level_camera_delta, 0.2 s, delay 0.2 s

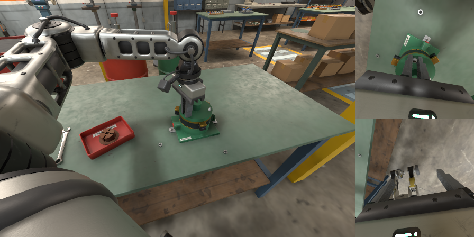R 347 204 46, 0 100 0, 83 0 -56, 110. L 29 313 369, 1 100 1, -49 0 87, 13. Base. Head 34 43. Camera 1271, 0 68 73, 100 0 0

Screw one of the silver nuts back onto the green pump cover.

R500500500 L500500500500501501515 B500500500
